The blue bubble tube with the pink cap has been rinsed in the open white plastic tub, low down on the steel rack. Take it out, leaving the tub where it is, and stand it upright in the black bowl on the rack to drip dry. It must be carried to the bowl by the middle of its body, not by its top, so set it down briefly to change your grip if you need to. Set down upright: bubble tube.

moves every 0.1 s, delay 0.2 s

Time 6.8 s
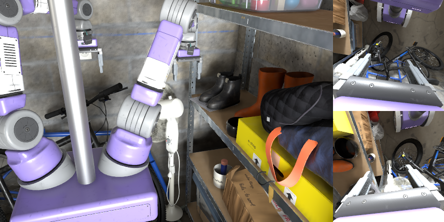C525 R525596539500600500403500477094e511521467 L426581514500600500403500477094e389516449

hold
R500501500 L500501500
R500504500e500504500 L500504500e500504500
R500509500e500509500 L500509500e500509500
R500513500e500514500 L500513500e500514500
R500516500e500517500 L500516500e500517500
R500519500e500520500 L500519500e500520500
R500523500e500521500 L500523500e500521500
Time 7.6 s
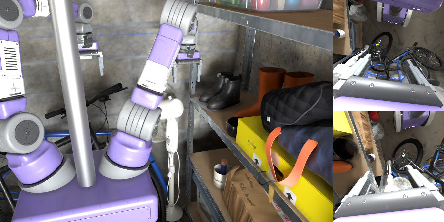C525 R525600539500600500403500477094e511525467 L426584514500600500403500477094e389520449

R500527500e500522501 L500527500e500521500
R500526500e500522501 L500526500e500521500
R500522500e500522500 L500522500e500521500
R500520500e500521500 L500520500e500521500
R500520500e500521500 L500520500e500521500
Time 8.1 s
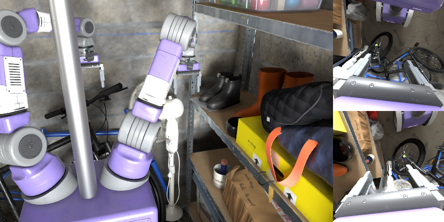C525 R525612539500600500403500477094e511536467 L426597514500600500403500477094e389531449

R500522500e500521500 L500521500e500521500
R500521500e500521500 L500521500e500521500
R500521500e500521500 L500521500e500521500
R500520500e500521500 L500520500e500521500
R500521500e500521500 L500521500e500521500
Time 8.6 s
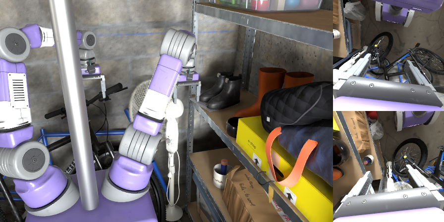C525 R525625539500600500403500477094e511549467 L426609514500600500403500477094e389544449

R500521500e500521500 L500521500e500521500
R500520500e500521500 L500521500e500521500
R500521500e500521500 L499521500e500521500
R500521500e500521500 L499521500e500521500
R500522500e500521500 L500521500e500521500
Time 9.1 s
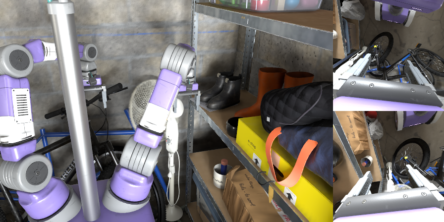C525 R525635539500600500403500477094e511558467 L426619514500600500403500477094e389553449

R500520500e500521500 L501520500e500521500
R500521500e500521500 L500521500e500521500
R500520500e500521500 L500520500e500521500
R500520500e500521500 L500520500e500521500
R500520500e500521500 L500520500e500521500
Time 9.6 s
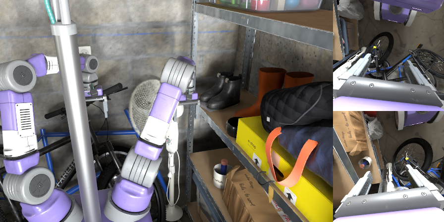C525 R525646539500600500403500477094e511570467 L426631514500600500403500477094e389565449

R500521500e500521500 L500522500e500521500
R500522500e500521500 L500522500e500521500
R500521500e500521500 L500521500e500521500
R500521500e500521500 L500521500e500521500
R500520500e500521500 L500520500e500521500
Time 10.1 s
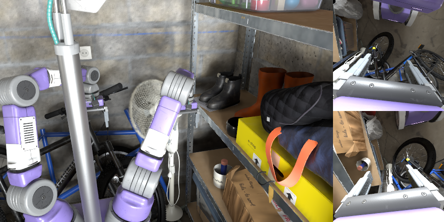C525 R525657539500600500403500477094e511581467 L426642514500600500403500477094e389576449

R500520500e500521500 L500520500e500521500
R500518500e500521499 L500518500e500521500
R500515500e500520499 L500515500e500521500
R500511500e500515499 L500511500e500516500
R500507500e500508500 L500507500e500508500
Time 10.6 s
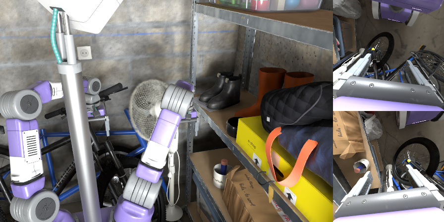C525 R525668539500600500403500477094e511592467 L426653514500600500403500477094e389587449

hold
L500501500
hold
hold
R503506502503500500474
R506513505507501500500
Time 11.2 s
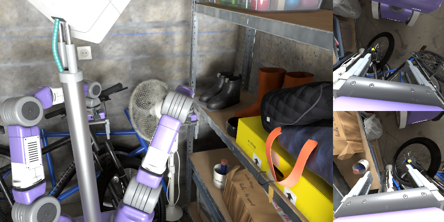C525 R525671539500600500403500477094e511596467 L426656514500600500403500477094e389591449

R511521508512502500500
R515528510515503499500
R517532512518504499500
R517533513519504499500
R517532513519506499500
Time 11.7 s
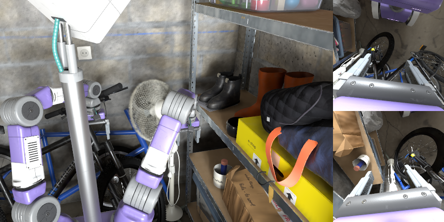C525 R529679542501599515402504479080e511596464 L426656514500600500403500477094e389591449

R516531513519507499500
R515530513518508498500
R515529512517509498500
R514528512517511498500
R514526512516512498500
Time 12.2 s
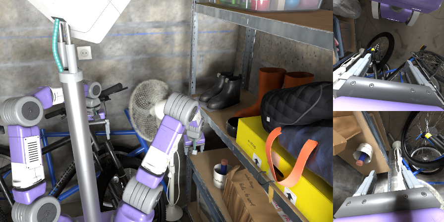C525 R538696549507588547401512493068e514598466 L426656514500600500403500477094e389591449

R511524511515512499500
R510522511515513499500
R510521511514514499500
R509520510513515499500e513524522
R509519509513515499500e513526522
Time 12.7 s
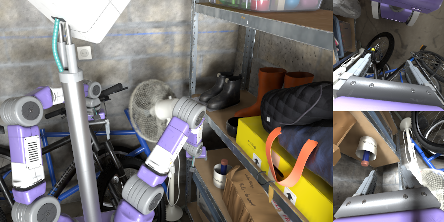C525 R545710554523571566403514519068e522606474 L426656514500600500403500477094e389591449

R510518509513515499500
R510517510513515498500
R512516509512515497500
R514514508511515496500
R516513508511515496500
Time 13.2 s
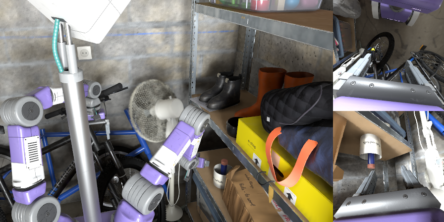C525 R550720559543554572412508547068e528620487 L426656514500600500403500477094e389591449

R517512508511516495500
R518510508510516494500
R519509508509516494500
R520507507508516494500
R519505506507514493500
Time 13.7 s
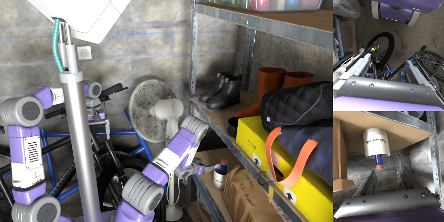C525 R558727564567535565430503571068e529637499 L426656514500600500403500477094e389591449

R518504505506512494500
R514503503504510496500
R509502502503507497500
hold
hold
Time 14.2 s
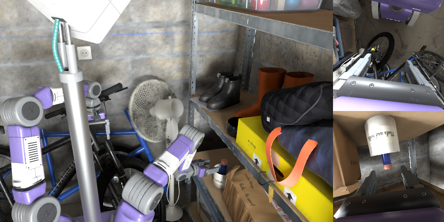C525 R568730566584521550449500586068e527650506 L426656514500600500403500477094e389591449

hold
R508501504
R517503509
R528505514
R534505517
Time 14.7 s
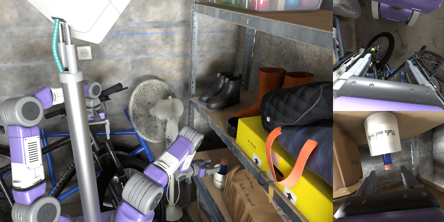C525 R570730567586518548451500587068e527652506 L426656514500600500403500477094e389591449

R536504518e509518497
R532503517500500500469
R525501514
R517500510
R509500505
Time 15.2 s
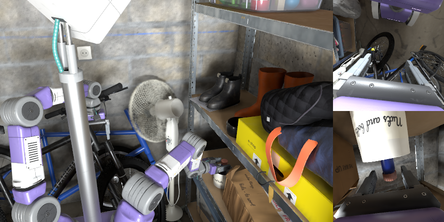C525 R587732575586518547452500588068e530660505 L426656514500600500403500477094e389592449

hold
hold
R500500500
R500500500500500500495
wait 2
R500492500
R500482500
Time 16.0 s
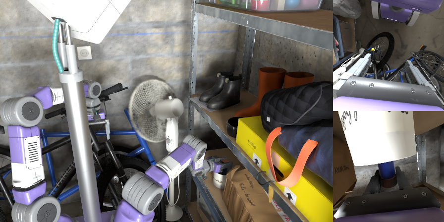C525 R592732578586518548452500588040e531662505 L426656514500600500403500477094e389592449

R500468501
R500459501
R500452501
R498451503500499500500
R492459516500498500500
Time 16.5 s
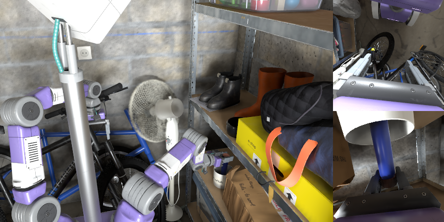C525 R592720578586518548452500588040e531652504 L426656514500600500403500477094e389592449

R486472531500497500500
R480487543500495500500
R478497547500494500500e488520516
R478507546500494500500e488530518
R480516542500494500500
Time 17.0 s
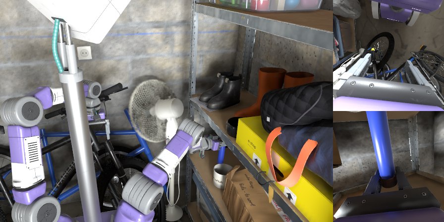C525 R587702590584519552447500585040e526642504 L426656514500600500403500477094e389592449

R486532527500494500500
R493545512500494500500
R499550502500494500500
R500546500500495500500
R499536500501496500500
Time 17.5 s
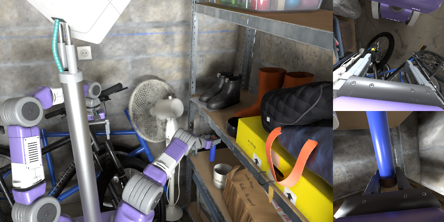C525 R578714607578519560439500579040e521660512 L426656514500600500403500477094e389592449

R499527500
R501519500500499500500
R500514500
R500508499
hold
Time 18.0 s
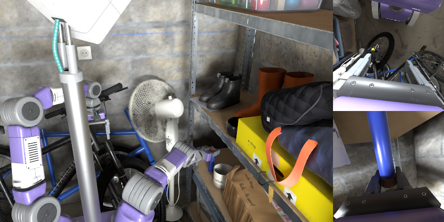C525 R578732607574518565434500575040e520675512 L426656514500600500403500477094e389592449

hold
hold
R500504500499500500520
hold
hold
hold
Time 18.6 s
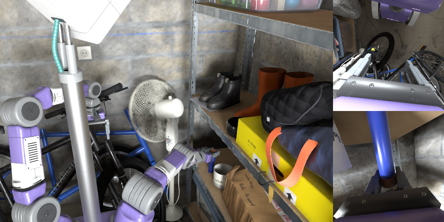C525 R578733607574518565434500575040e519677512 L426656514500600500403500477094e389592449

R500499500
hold
R499503500499500501500
R499508500498500503500
R499515499496500505500
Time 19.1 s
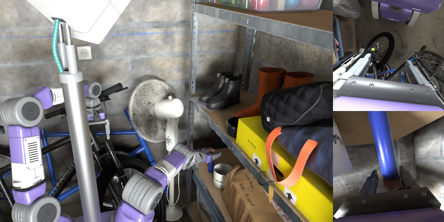C525 R578734607574518565434500575060e519677512 L426656514500600500403500477094e389592449

R499523498494500507500
R498528498492500509500
R497528498492500509500
R497523498493500507474
R498518498495500505500
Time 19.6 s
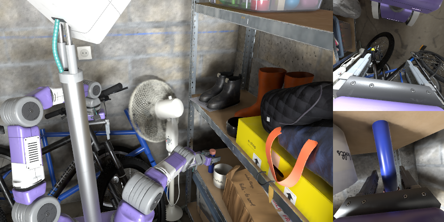C525 R578743607572531562434500575060e519681512 L426656514500600500403500477094e389592449

R499510500497500503500
R499505500499500502500
hold
hold
hold
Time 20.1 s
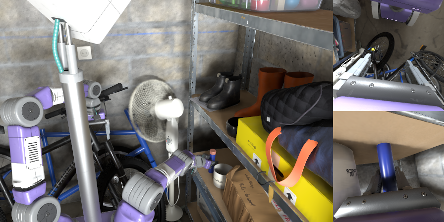C525 R577751606568542560434500575038e517685512 L426656514500600500403500477094e389592449

R500500500500500500495
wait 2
R500491499
R499480499
R498464498
R493455496
R484451492e509442496
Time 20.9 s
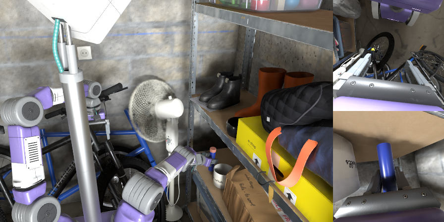C525 R576746606568542560434500575037e519680512 L426656514500600500403500477094e389592449

R473455487500502500500e504445493
R463463483
R456472480499503500500
R454474478499503500500
R456474476500504500500
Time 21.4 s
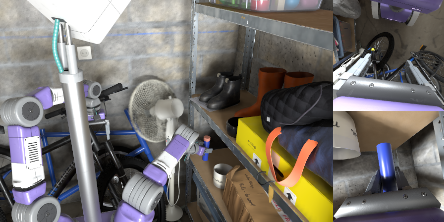C525 R563723600569542559436500576037e522651509 L426656514500600500403500476094e389592449

R463469473500505500500
R471463471500506500500
R483456469500507500500e496462480
R493453469500508500500
R502452469499508500500
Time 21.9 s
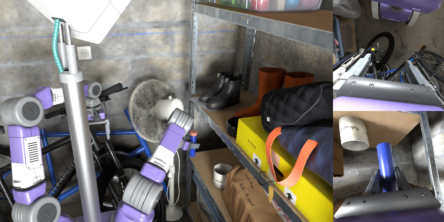C525 R544706586574542553442500581037e516631505 L426656514500600500403500477094e389592449

R506451471499508500500
R508450471500508500500
R509450470500509500500
R509450470500508500500
R508450471500508500500
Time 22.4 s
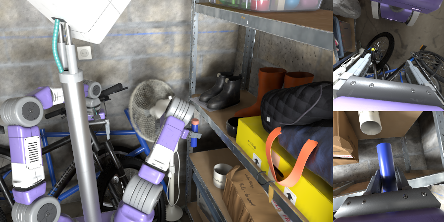C525 R545680570580542542453500589037e514612490 L426656514500600500403500477094e389592449

R508450471500508500500
R508451471499508500500
R508451471499508500500
R508450471500508500500
R511451471500508500500
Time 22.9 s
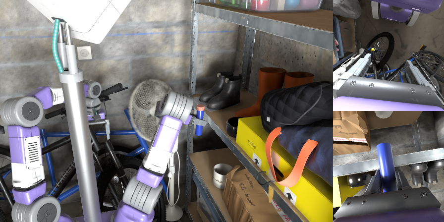C525 R549651553586543529468500595037e510596468 L426656514500600500403500477094e389592449

R516454471500509500500
R527460472500509500500
R537468474500509499500
R542479479500508499500
R541489484500506500500
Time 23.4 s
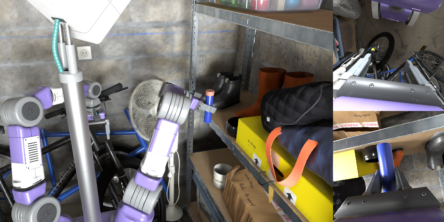C525 R558630539589543517481500598037e507592456 L426656514500600500403500477094e389592449

R532495490500504500500
R522498494500503499500
R511500498
hold
hold
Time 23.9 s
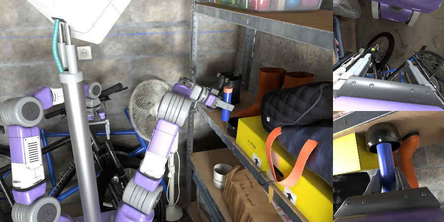C525 R575626532590542509490500600037e508592454 L426656514500600500403500477094e389592449

hold
R508500501
R519500502
R532502503
R539506504
R533519503
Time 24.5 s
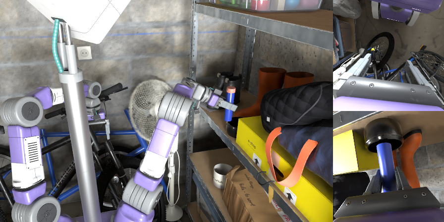C525 R579626532590542508491500600037e509593455 L426656514500600500403500477094e389592449

R520532501
R508533500
R501526501
R499519500
R500514500500500501500
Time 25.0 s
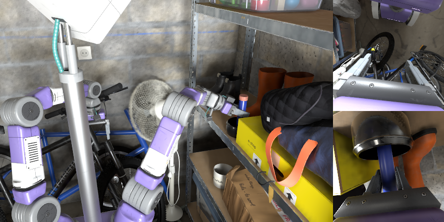C525 R593637533590542509490500600037e512595460 L426656514500600500403500477094e389592449

R500508500
hold
hold
hold
R500504500500500501525
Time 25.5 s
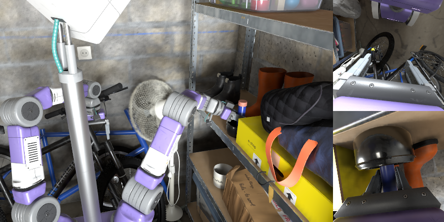C525 R592642533590542509490500600037e513596461 L426656514500600500403500477094e389592449

hold
hold
hold
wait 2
R496498499
R490495499
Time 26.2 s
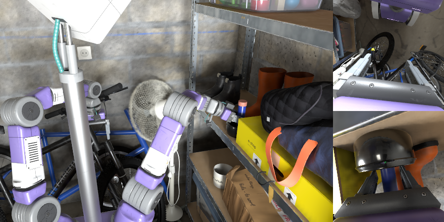C525 R593643533590543509490500600062e513596462 L426656514500600500403500477094e389592449

R479490498
R469485496
R460481495
R456479495
R457480496
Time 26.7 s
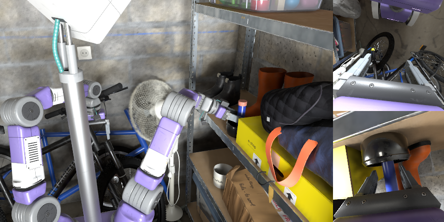C525 R584639532590543509490500600062e511594458 L426656514500600500403500477094e389592449

R462483496
R470486496
R479490497
R487494499
hold
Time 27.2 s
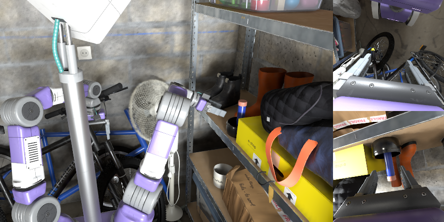C525 R564630530590543509490500600062e507591451 L426656514500600500403500477094e389592449

hold
hold
hold
hold
hold
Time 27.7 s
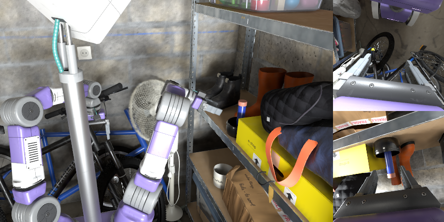C525 R560628530590543509490500600062e506591451 L426656514500600500403500477094e389592449

hold
hold
hold
hold
hold
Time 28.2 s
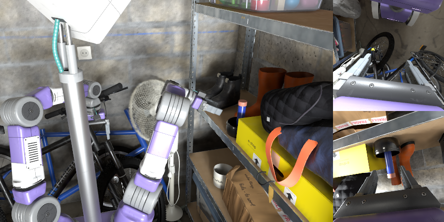C525 R560628530590543509490500600062e506591451 L426656514500600500403500477094e389592449

done
